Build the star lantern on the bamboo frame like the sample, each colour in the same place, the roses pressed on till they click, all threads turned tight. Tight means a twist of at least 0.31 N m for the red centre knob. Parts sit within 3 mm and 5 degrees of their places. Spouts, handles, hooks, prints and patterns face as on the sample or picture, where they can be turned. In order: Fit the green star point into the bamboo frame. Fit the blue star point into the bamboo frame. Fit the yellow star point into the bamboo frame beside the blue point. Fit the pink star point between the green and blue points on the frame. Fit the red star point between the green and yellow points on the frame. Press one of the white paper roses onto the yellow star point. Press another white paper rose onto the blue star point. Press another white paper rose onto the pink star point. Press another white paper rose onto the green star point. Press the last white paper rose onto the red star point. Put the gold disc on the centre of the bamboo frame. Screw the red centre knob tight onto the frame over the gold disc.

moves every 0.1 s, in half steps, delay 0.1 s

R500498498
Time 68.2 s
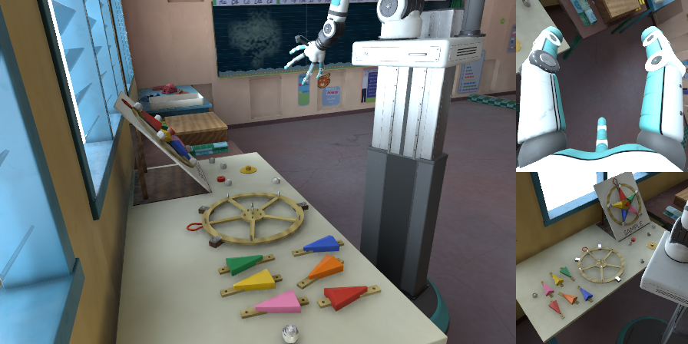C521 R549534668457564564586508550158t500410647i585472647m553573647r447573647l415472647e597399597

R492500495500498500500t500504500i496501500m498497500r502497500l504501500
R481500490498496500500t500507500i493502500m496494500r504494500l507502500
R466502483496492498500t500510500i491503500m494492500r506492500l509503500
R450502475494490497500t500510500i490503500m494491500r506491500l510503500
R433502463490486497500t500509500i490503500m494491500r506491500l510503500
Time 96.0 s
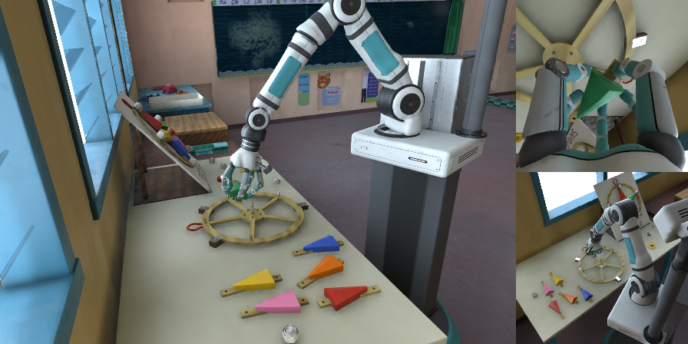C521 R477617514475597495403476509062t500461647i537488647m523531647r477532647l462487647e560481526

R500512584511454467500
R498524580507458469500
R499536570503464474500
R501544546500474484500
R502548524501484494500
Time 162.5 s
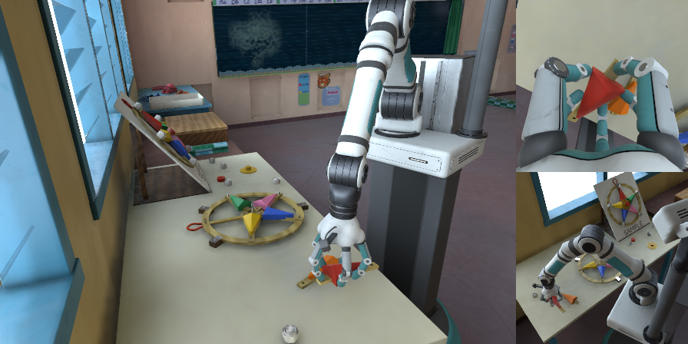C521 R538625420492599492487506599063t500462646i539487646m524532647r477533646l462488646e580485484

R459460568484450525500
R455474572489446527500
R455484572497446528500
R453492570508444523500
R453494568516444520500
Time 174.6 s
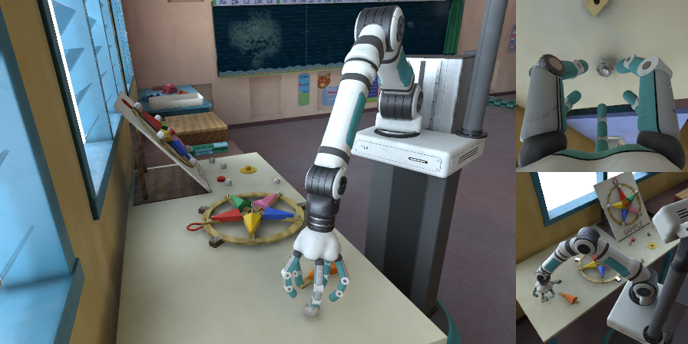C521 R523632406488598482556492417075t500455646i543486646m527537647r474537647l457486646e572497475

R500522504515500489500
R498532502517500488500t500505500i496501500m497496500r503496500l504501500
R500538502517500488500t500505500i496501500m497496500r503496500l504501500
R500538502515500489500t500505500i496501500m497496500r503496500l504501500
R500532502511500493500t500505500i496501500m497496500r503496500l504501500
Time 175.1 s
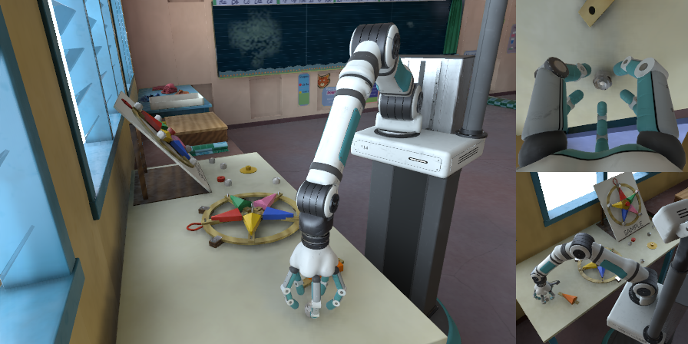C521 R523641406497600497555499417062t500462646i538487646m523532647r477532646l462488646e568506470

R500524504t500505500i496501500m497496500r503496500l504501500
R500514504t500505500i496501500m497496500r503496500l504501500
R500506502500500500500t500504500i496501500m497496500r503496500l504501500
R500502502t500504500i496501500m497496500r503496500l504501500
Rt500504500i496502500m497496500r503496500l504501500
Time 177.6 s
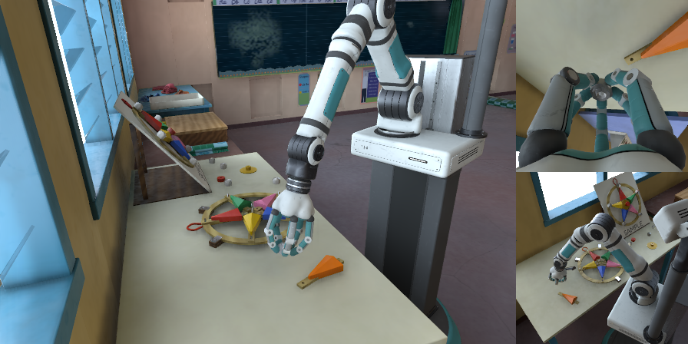C521 R509622435475594477557495418025t500479646i520494645m512516646r488516646l479493646e571484492

R445500605512500499500
R445502605517500492500
R446506603522500482500i486504492
R448510597525500472500
R453522586521500472500
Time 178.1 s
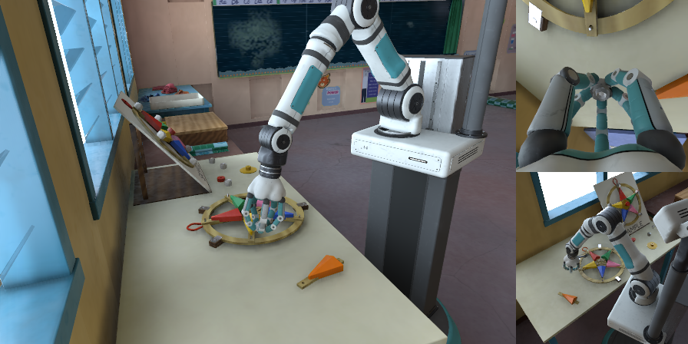C521 R494623464483598490558502418025t500479646i520494645m512516646r488516646l480494646e564484503

R461532571514500475500
R475542548510500485500
R488546525505500492500
R497536510
R502524502
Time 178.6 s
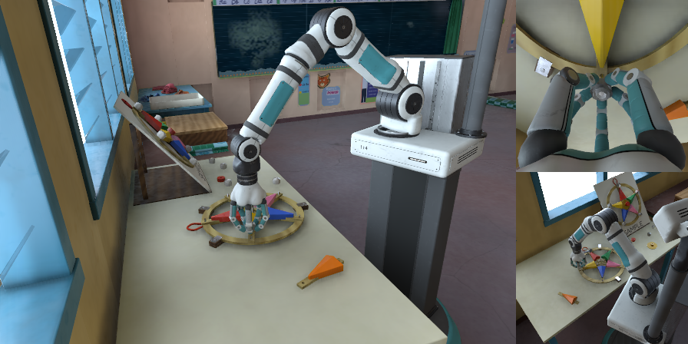C521 R486633478500600500558500419025t500479646i520494645m512516646r488516646l480494646e550495505

R502512500
Ri486504493m488486490r512486490l518505490
hold
hold
hold
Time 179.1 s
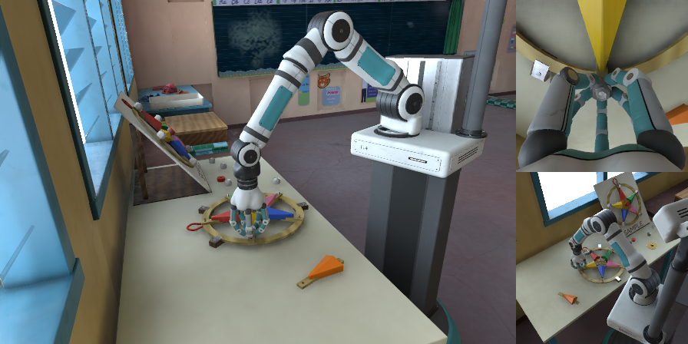C521 R486636478500600500558500419025t500479646i520494646m512516646r488516646l480493646e549497505

hold
R502498500
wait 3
R504500502502498500500i487504494
R504504502502498502500
R504504502
R502502502
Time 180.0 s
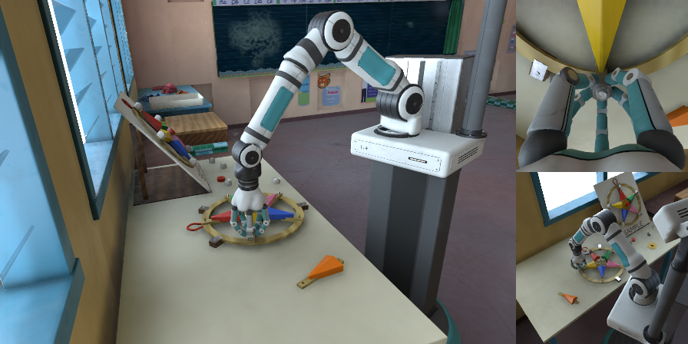C521 R487637478499600501559501419025t500479646i520494646m512516646r488516646l480493646e549497504

R500504500
R500506500
R502510502
R502512502
R502512500
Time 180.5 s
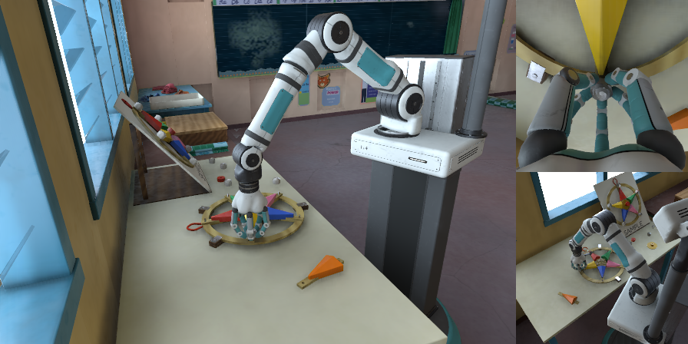C521 R487639478499600501559501419025t500479646i520493646m512516646r489516646l480493646e548498504

R502508500m487486490l518504490
hold
R502506502
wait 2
R502510502
R502516502
R502520502
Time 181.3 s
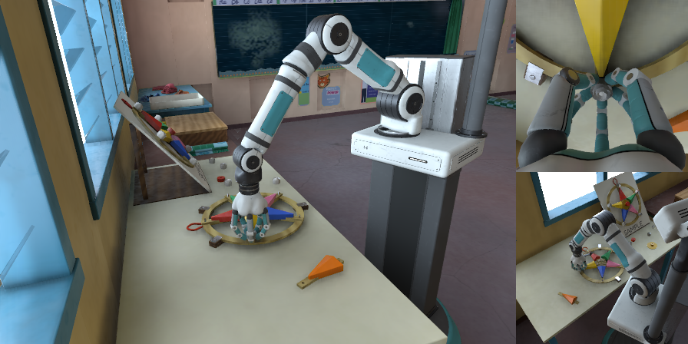C521 R487640478499600501559502419024t500479646i520494646m512516646r489516646l480493646e547499504

R502524500i484505491m489486490r510486491l516506491
R502526500
R502528502
hold
R504526500
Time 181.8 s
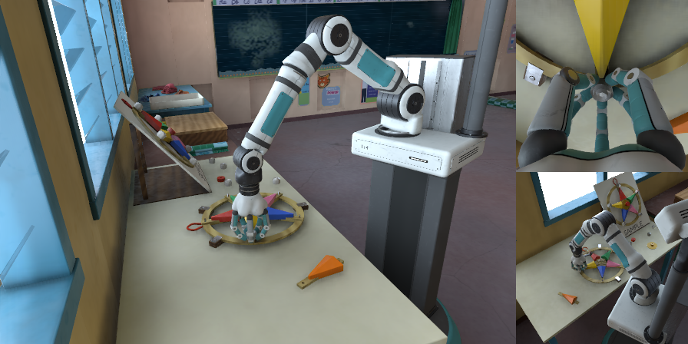C521 R487640478498600501559502419024t500479645i520494645m513516645r489516645l480494645e547500503

R504518500
R502508502
R502500502
R502494500
R502492500
hold
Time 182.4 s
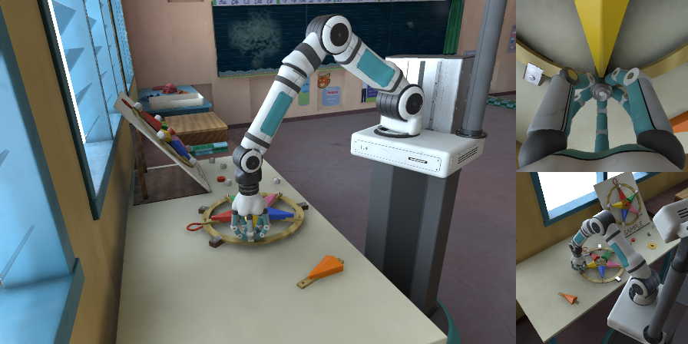C521 R487640478499600501559501419024t500479646i520494645m513515645r489515646l480494645e547499504

hold
R502496502t500509496i488504494m491489494r508490493l513504494
R502498502t500503499i496501498m497496498r503496498l504501498
Rt500499500i501500500m501500500r499500500l499500500
hold
Rt500499500i501500500m501501500r500501500
Rm500501499r500501499l500500499
Rt500497499i503499499m501502499r499502499l498499499
R502498500t500492500i507498500m504506500r495508500l493498500
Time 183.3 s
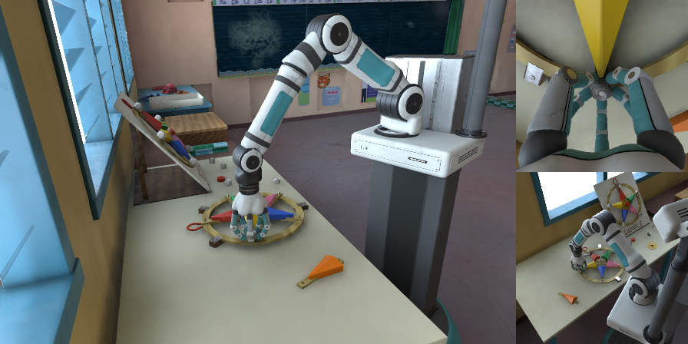C521 R487640478499600501559501419029t500476646i522493646m514517646r487517646l478493646e547499504

R502496500t500489500i510496501m506510501r492511500l488496501
R502492502t500488501i512496501m507512501r491512501l487496501
R502482502i510497501m506510501
R500470502t500495500
R502452504r498502500
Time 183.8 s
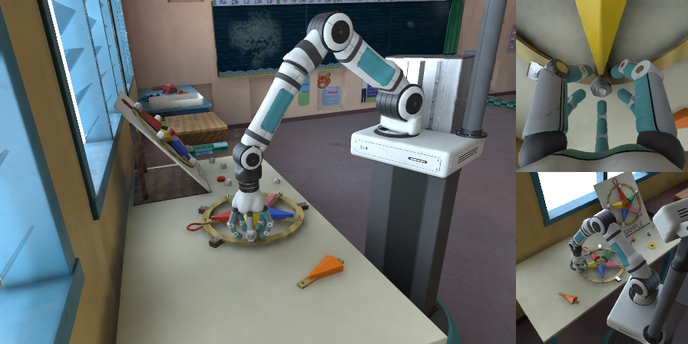C521 R487637478499600501559501419058t500462647i535489646m522530647r478530646l464489646e548497504

R503438510
R510436539497502508500
R517442570492504517500
R523456597491504529500
R525472611491506535500
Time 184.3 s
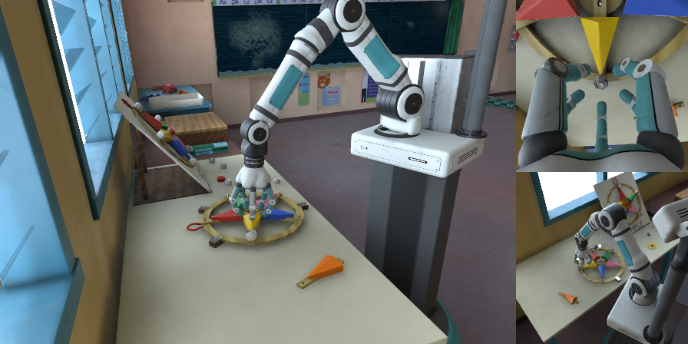C521 R489622489489599497557504418062t500461646i537488647m523531647r477531646l463488646e558485512

R527486617495506528500
R526494621500508516500
R524498621504510504500
R524498621506510497500
R524500623509510495500
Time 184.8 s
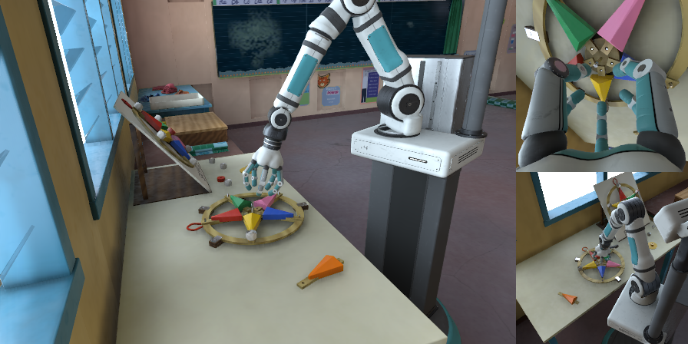C521 R496619522472596497549512414062t500461646i537488647m523531647r477531646l463488646e570474527

R524500623509510495500
R526498621506510497500
R524498623506508499500
R524500623506508497500
R524502621508510497500
